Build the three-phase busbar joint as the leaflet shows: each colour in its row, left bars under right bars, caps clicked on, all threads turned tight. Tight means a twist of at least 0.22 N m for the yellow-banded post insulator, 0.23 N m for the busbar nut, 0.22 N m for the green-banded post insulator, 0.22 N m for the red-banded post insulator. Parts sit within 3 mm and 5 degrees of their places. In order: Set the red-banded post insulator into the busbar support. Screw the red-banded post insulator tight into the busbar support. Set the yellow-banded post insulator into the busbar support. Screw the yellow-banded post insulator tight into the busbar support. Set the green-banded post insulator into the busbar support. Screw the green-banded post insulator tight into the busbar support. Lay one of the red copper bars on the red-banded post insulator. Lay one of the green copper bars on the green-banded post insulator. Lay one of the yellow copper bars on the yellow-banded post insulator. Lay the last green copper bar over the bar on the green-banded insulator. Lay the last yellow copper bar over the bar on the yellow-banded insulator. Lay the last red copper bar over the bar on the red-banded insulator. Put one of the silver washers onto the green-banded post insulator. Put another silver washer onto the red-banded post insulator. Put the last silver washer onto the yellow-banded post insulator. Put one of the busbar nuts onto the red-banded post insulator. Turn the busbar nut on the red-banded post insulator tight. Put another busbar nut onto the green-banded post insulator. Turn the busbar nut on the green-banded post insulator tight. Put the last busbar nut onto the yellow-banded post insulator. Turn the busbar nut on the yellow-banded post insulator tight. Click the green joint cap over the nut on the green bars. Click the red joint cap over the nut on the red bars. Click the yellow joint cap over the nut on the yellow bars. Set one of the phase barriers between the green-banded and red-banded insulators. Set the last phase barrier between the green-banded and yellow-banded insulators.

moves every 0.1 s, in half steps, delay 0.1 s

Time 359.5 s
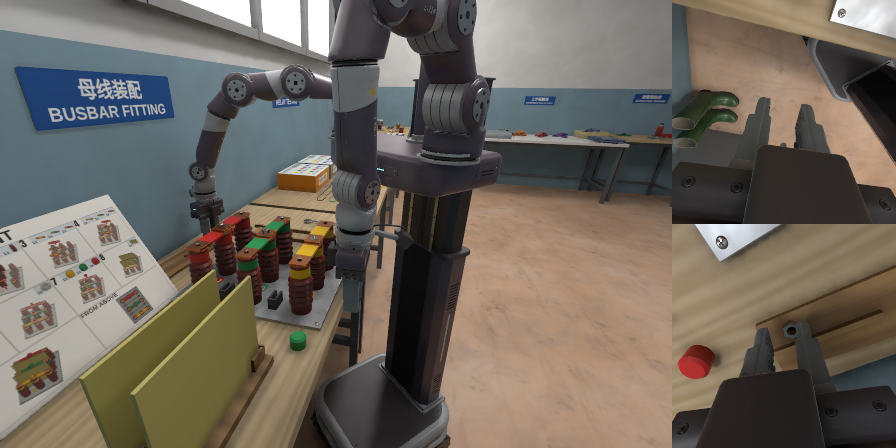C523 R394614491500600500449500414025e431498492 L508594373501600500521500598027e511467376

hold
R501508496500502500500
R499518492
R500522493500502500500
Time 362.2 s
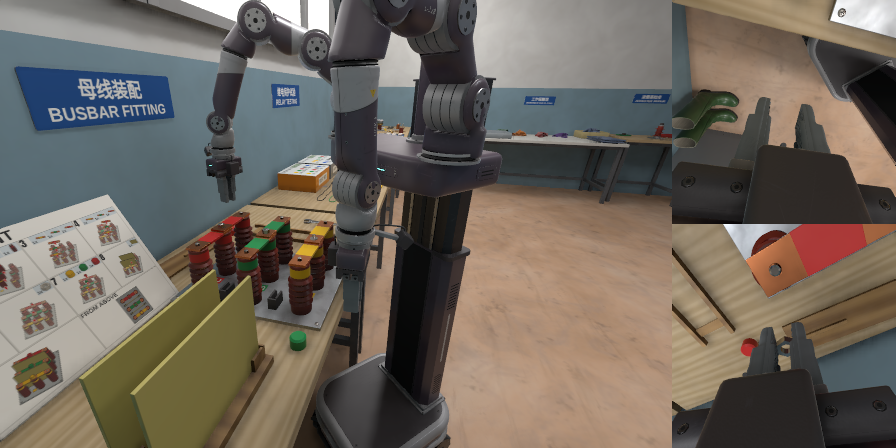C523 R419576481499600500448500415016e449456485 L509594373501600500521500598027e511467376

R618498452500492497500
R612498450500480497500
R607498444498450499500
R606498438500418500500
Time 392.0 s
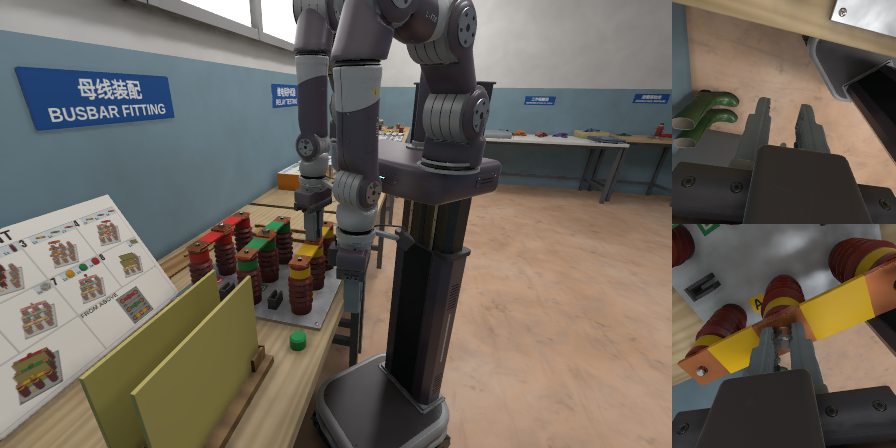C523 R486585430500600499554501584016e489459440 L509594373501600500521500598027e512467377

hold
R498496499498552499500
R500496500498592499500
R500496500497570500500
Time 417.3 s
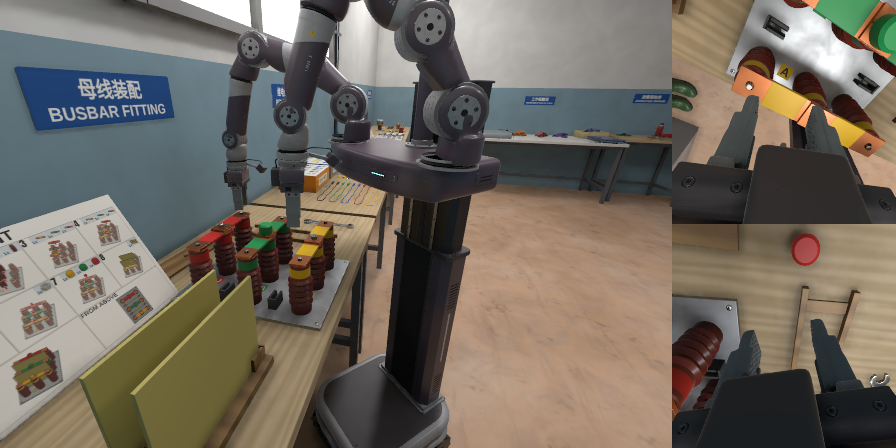C523 R414595511501600497500503600050e441471507 L478568413499600500487500599047e507448416

R436576528502498504500 L592480406500444497500
R450556521 L593480405500444500500
R468534514 L595480406498444499500
R485514507 L595482406500444497500
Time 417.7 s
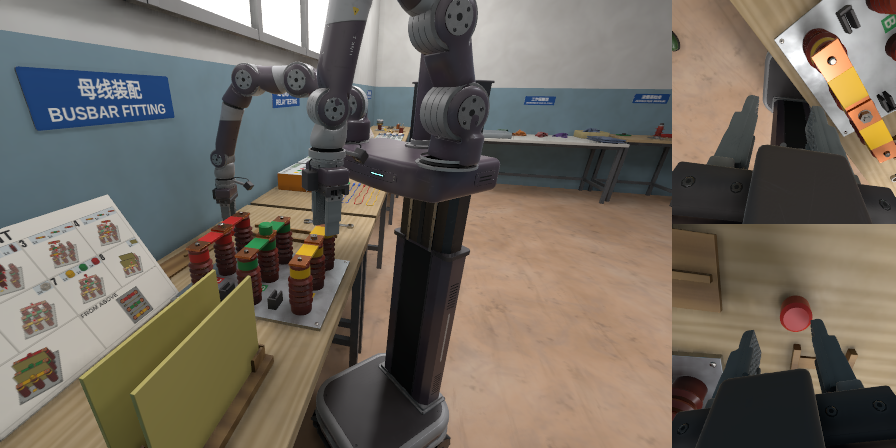C523 R402610517500600498499502600050e434490511 L497563393499600501448499585047e519441403

L593482405500444497500
R500498500 L593482405498444499500
L592482406498448499500
L589482411498458496500
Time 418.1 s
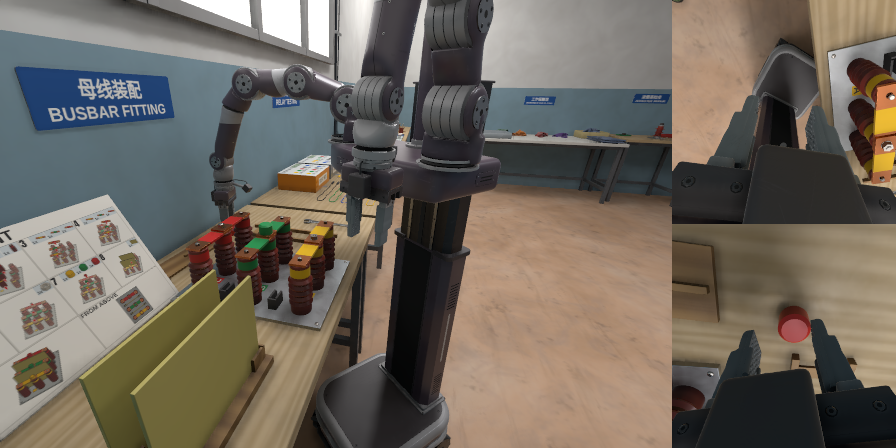C523 R400612517499600498499502600050e433493511 L516559374498600501418498558047e533437392

L581484418498472496500
L564488435497486498500
L543492457498494499500
L522496479
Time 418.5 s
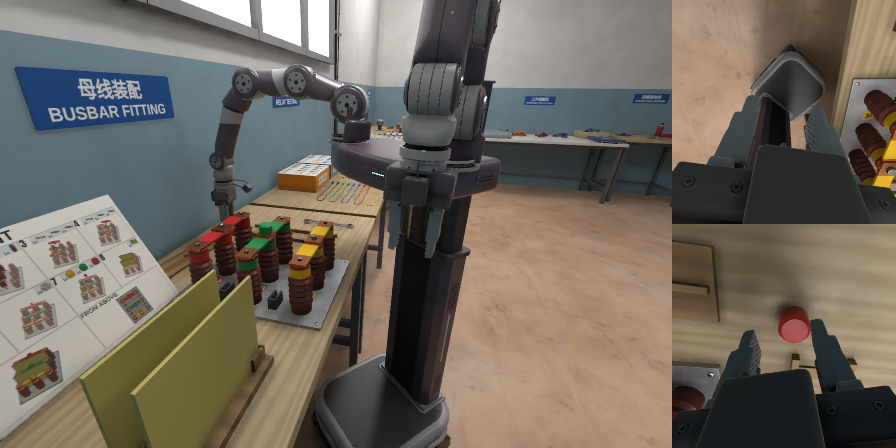C523 R400612517499600498499502600050e433493511 L531556359499600501409498542047e544436386

hold
hold
L503498500
R503500502
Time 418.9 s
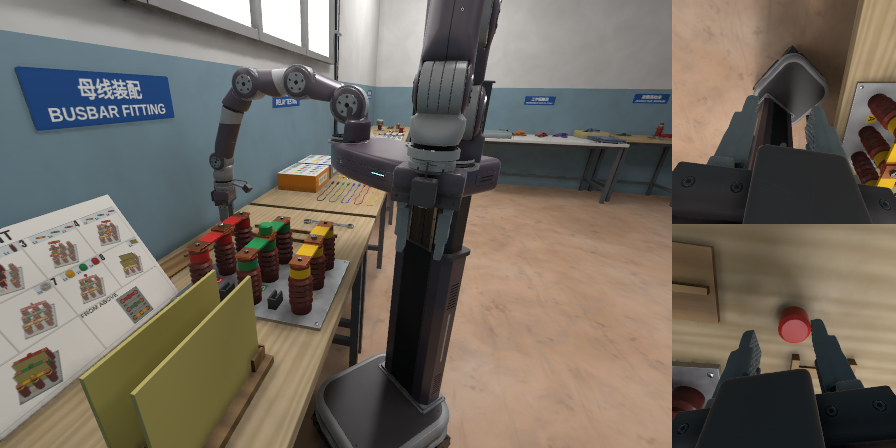C523 R400612517499600498499502600050e433493511 L533556358499600501409499542047e545436385

R507510507
R512522511
R510530510
R507534507500498500500
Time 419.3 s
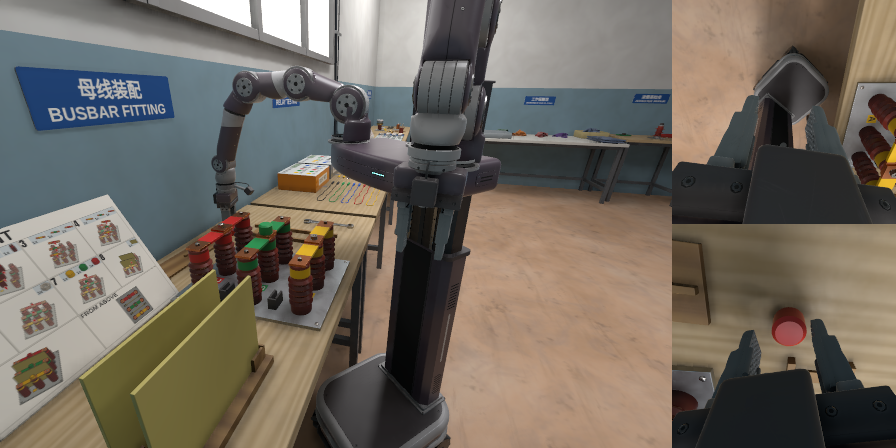C523 R402615519499600498499502600050e433495512 L533556357499600500409499542047e545436385

R505532504
R503526500
R503514500 L503500500
hold
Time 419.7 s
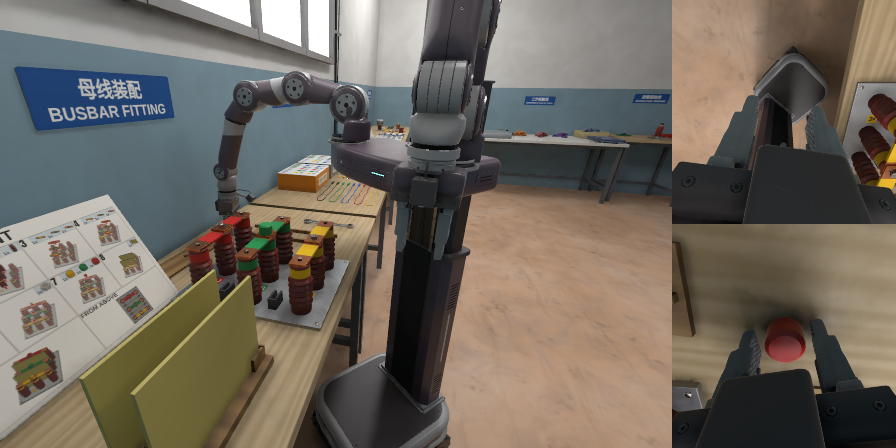C523 R402622519500600498498502600050e433502513 L533556357499600500409499542047e545436385

hold
R503496500500500500478
hold
hold
hold
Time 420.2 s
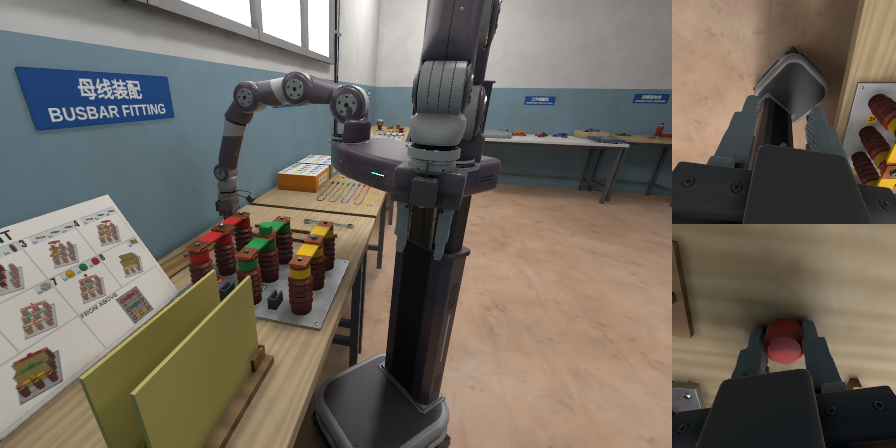C523 R402622519500600498498502600035e433503513 L533556357499600500409499542047e545436385

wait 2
R502476501500500500490
R501450498
R504418495
R505392489
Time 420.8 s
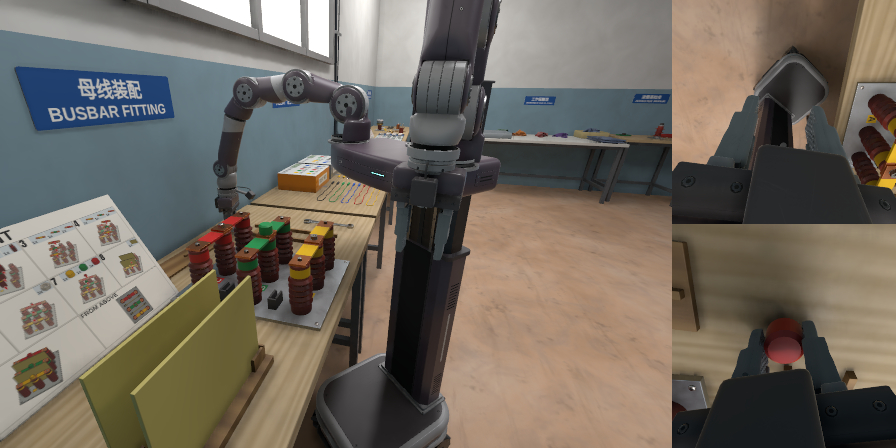C523 R402617519499600498498502600035e433498513 L533556357499600500409499542047e545436385

R508374476
R512374459
R517384438
R522398418
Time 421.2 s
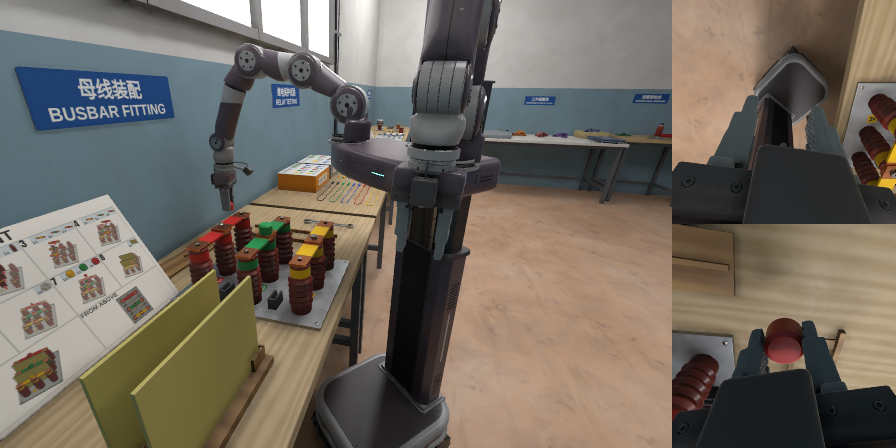C523 R403592514499600499498501600035e438475509 L533556357499600500409499542047e545436385

R528420399
R531444385
R534468374
R535484370
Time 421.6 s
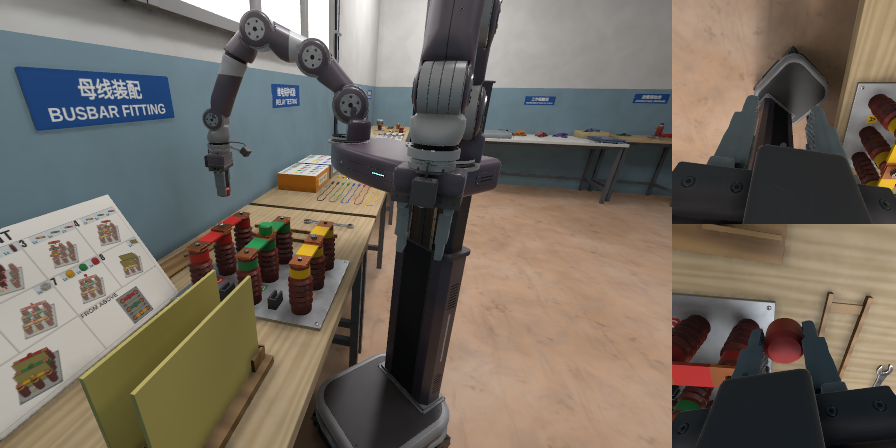C523 R408575494499600499498501600035e446460495 L533556357499600500409499542047e545436385

R533494369
R535502370
R533506376
R531510389
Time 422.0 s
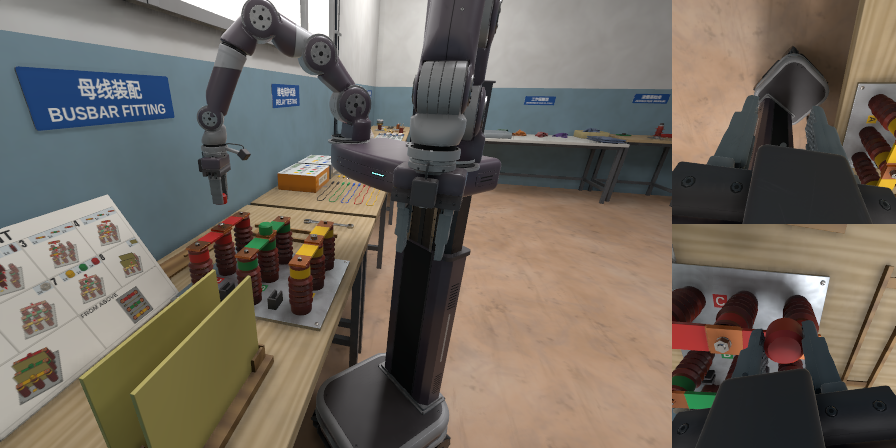C523 R414574470499600500498500600035e451458478 L533556357499600500409499542047e545436385

R523516420
R514518453
R505512479
hold
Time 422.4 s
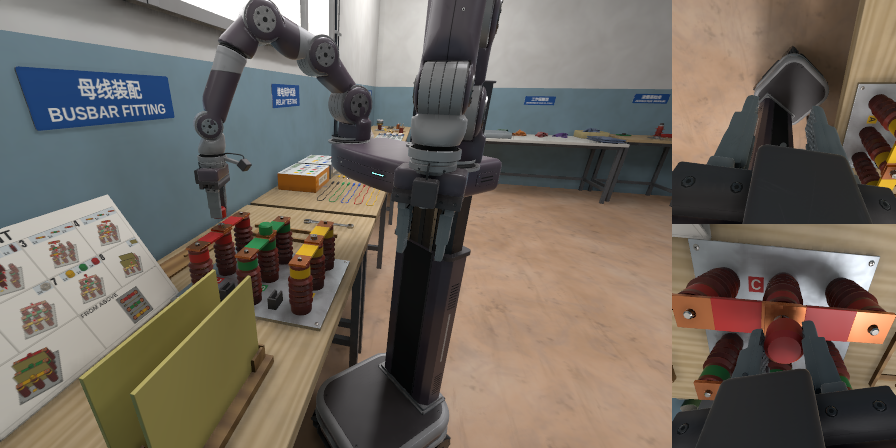C523 R419576449499600499498501600035e453461466 L533556357499600501409499542047e545436385

hold
hold
hold
hold
hold
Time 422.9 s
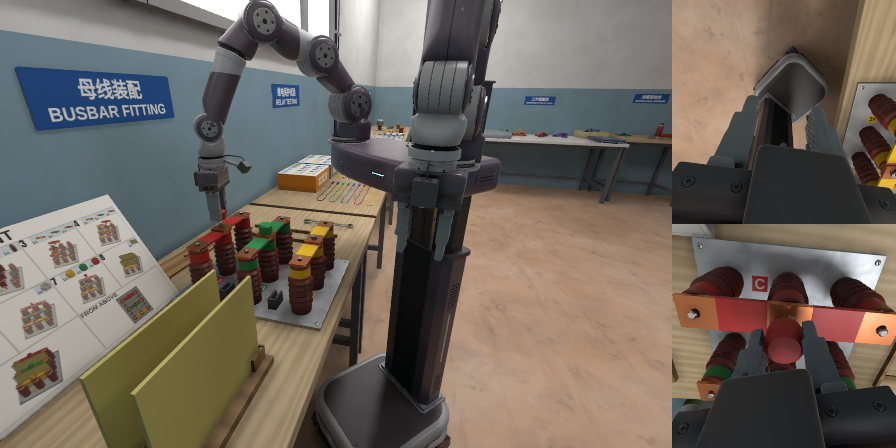C523 R420578448499600499498501600035e453462466 L533556357499600500409499542047e545436385

R500498503
hold
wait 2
R504510505501500498500
R505522506
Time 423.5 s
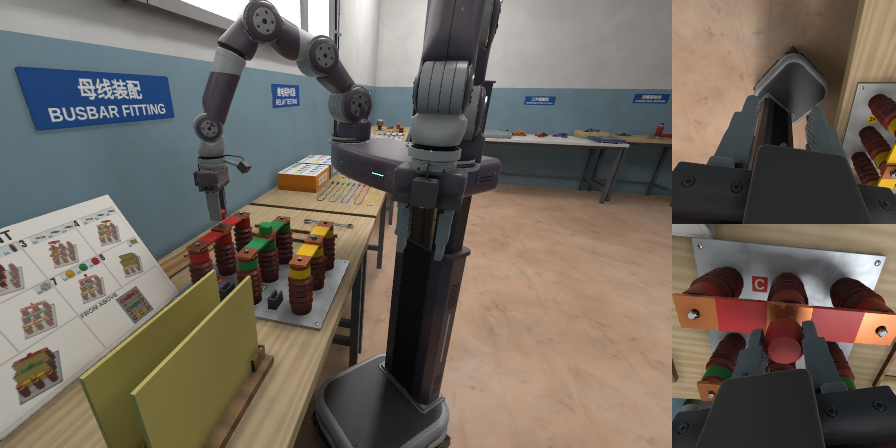C523 R419577448499600499498501600035e453462466 L533556357499600500409499542047e545436385

R504524505
R502522504502500501500
R502520504
R502518501
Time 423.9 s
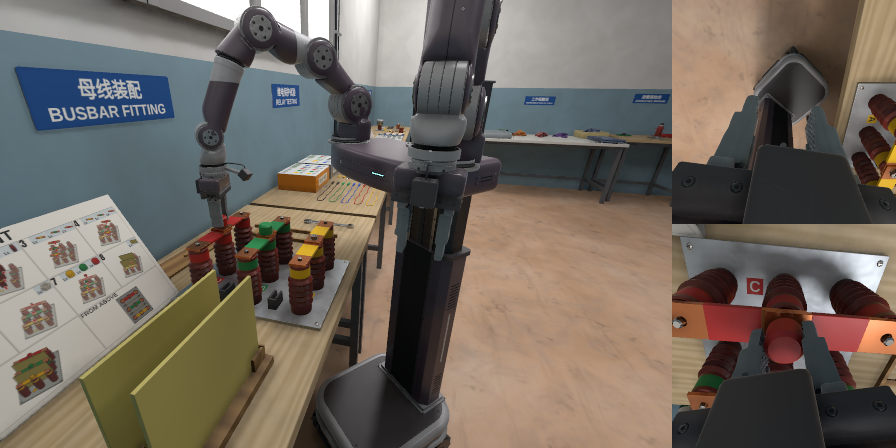C523 R420583449500600500498500600035e451465465 L533556357499600500409499542047e545436385

R502516501
R502522501
hold
hold
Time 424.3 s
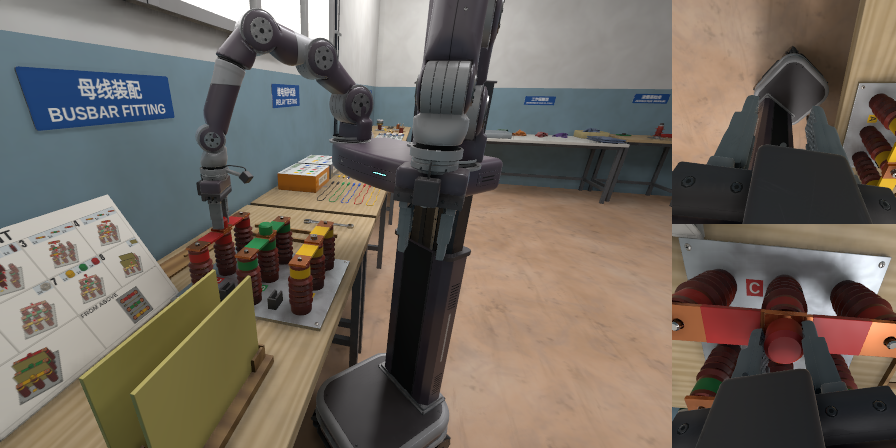C523 R420584449499600500498500600035e450467464 L534556357499600500409499542047e545436385

hold
R502508501
R502498501
R502494501
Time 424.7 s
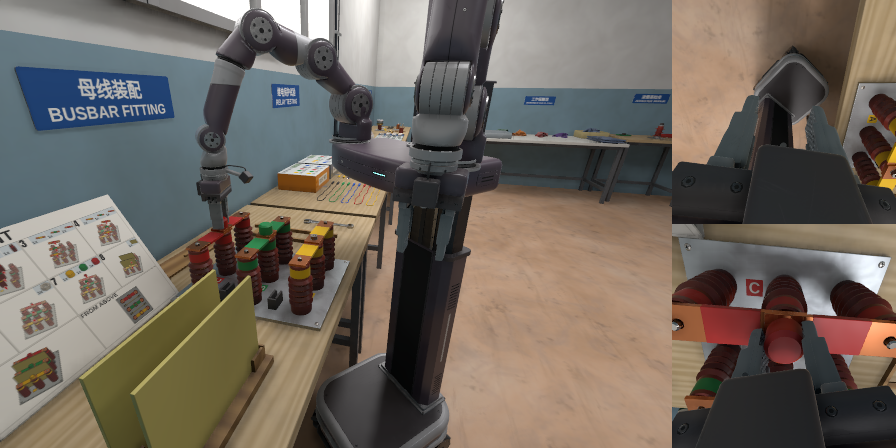C523 R420584449499600500498500600035e450467464 L533556357499600500409499542047e545436385

hold
hold
R502494501500500500513
hold
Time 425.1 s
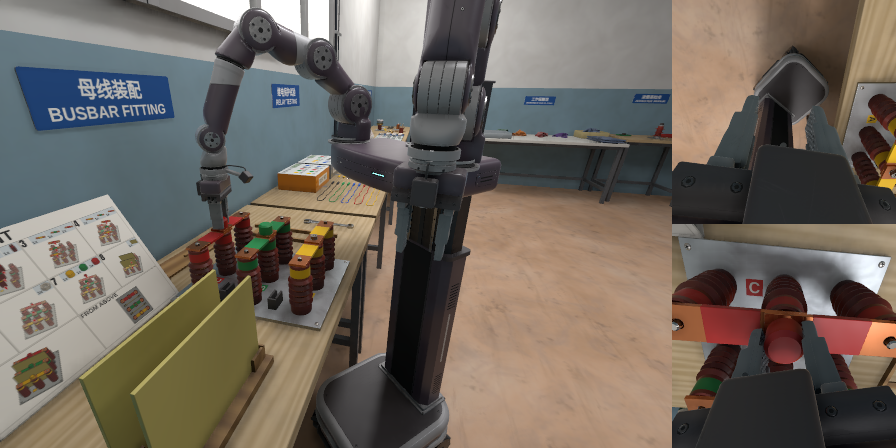C523 R420584449499600500498500600036e451466465 L533556357499600500409499542047e545436385

hold
hold
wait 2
R500484503
R502466501
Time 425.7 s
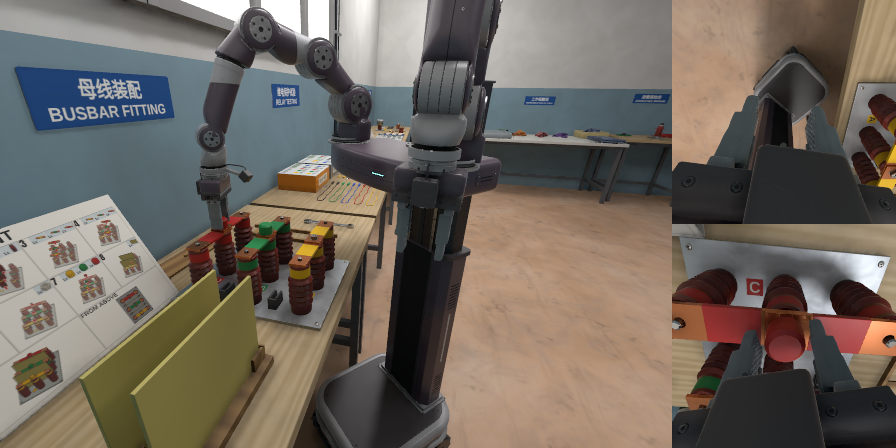C523 R420583448499600500498500600048e451466465 L533556357499600501409499542047e545436385

R502448501
R502438501
R503446502
R500462503
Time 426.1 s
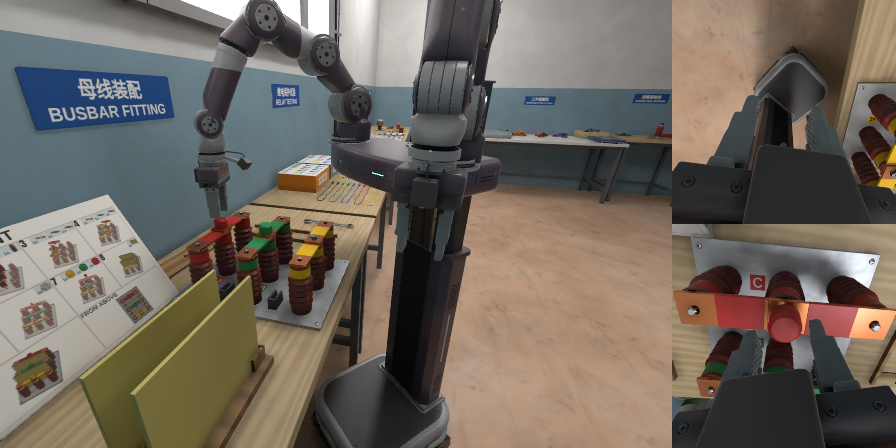C523 R420574449499600500498500600048e455459467 L533556357499600501409499542047e545436385

R500480503
hold
hold
hold
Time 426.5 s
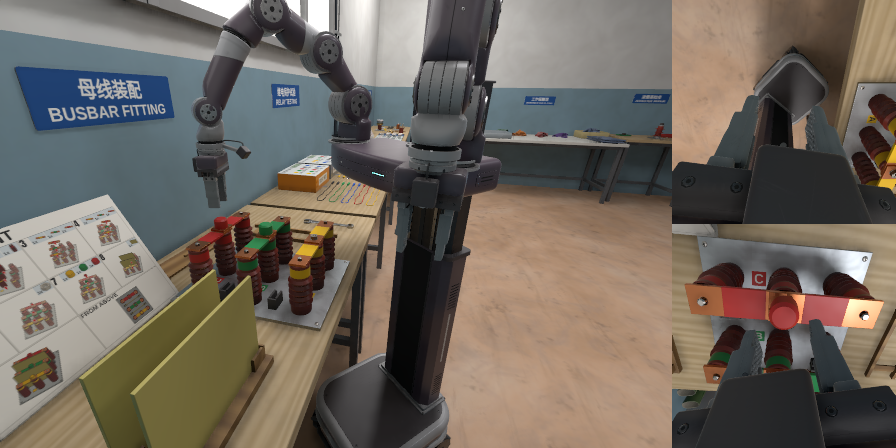C523 R420568449499600500498500600048e457455468 L533556357499600501409499542047e545436385

hold
B500501496
B500504487
B500507477
B500510469
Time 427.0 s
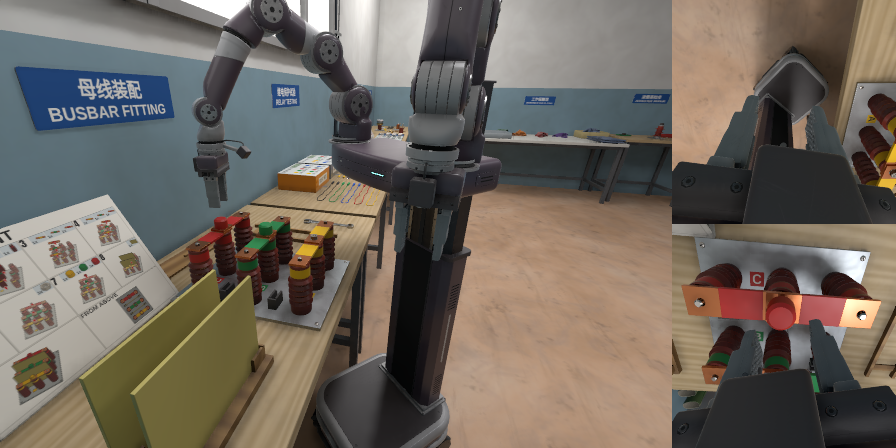C523 R420568450499600500499500600048e457455469 L532556357499600500410499543047e544436384

B501513461
B501516452
B501518444
B501520438
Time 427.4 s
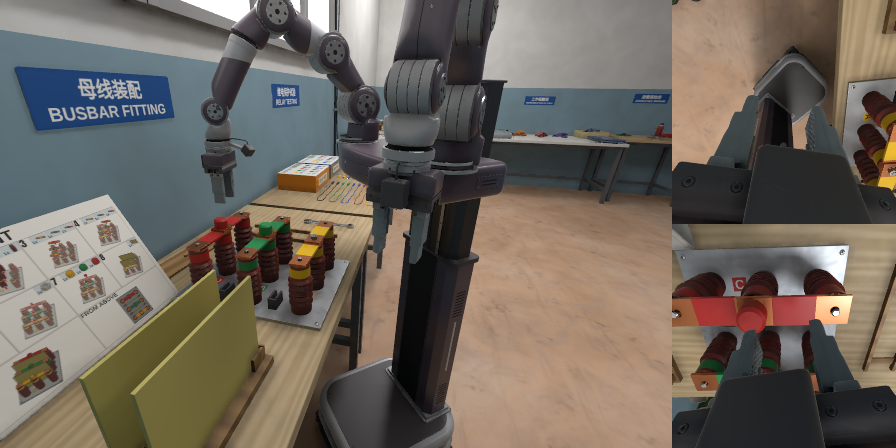C523 R422568460499600500511500599048e461455474 L522556355499600501415499553047e538436381

B502522432
B502523428
B502524424
B502525421
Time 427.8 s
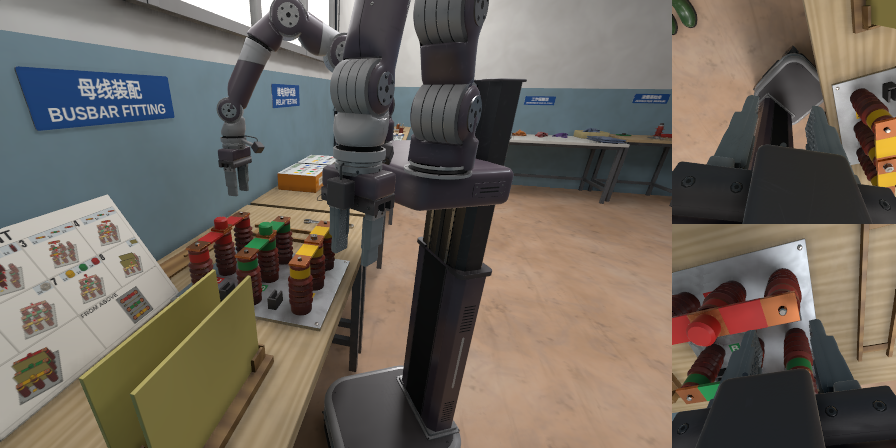C523 R428568477499600500531500595048e469456483 L504556354500600501428499569047e525436376

B502526418
B502526418
B502526418
B502526420
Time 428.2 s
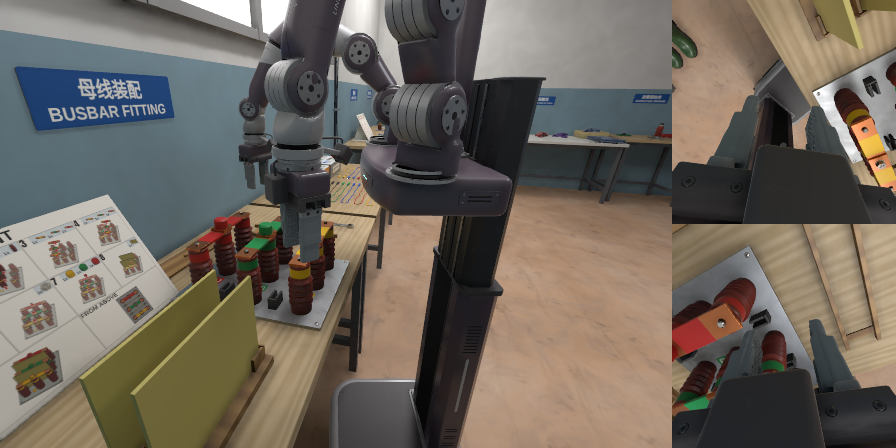C523 R439568495500600500553500585048e480456491 L484556357500600501447499585047e509436374

B502525422
B502524426
B502522430
B502520436
